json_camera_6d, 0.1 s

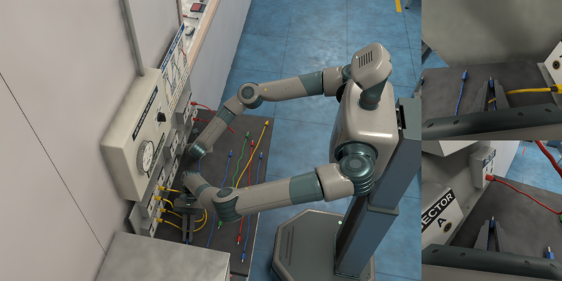R -52 27 1968, 2 -7 100, 100 -4 -3, 16. L -99 420 1628, -6 100 7, -99 -7 13, 16. Base. Camera 1515, -4 -66 -75
{"right": {"position": [-0.052, 0.027, 1.968], "rotation": [-0.040, -0.997, -0.067, 0.999, -0.038, -0.026], "gripper": 0.016}, "left": {"position": [-0.099, 0.420, 1.628], "rotation": [-0.131, 0.062, -0.989, -0.990, -0.067, 0.127], "gripper": 0.016}, "base": [0.000, 0.000, 0.000]}

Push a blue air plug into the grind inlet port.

{"right": {"position": [-0.052, 0.020, 1.959], "rotation": [-0.039, -0.997, -0.067, 0.999, -0.037, -0.025], "gripper": 0.000}, "left": {"position": [-0.099, 0.412, 1.619], "rotation": [-0.132, 0.060, -0.989, -0.990, -0.062, 0.129], "gripper": 0.000}, "base": [0.000, 0.000, 0.000]}
